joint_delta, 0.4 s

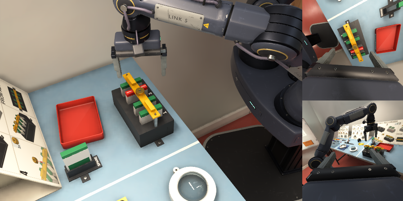R joints 18 -50 -10 139 57 79 91, 223 -141 1185, 55 82 -15, 81 -57 -13, 110. L joints -12 48 28 51 -35 96 -70, 562 58 1066, -4 -2 -100, 98 -22 -3, 110. Torso joints 480. Camera 653 658 1603, -13 -67 -73, -97 22 -3

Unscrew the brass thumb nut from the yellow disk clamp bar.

R500501500500500500499500 L478520505477472499472500
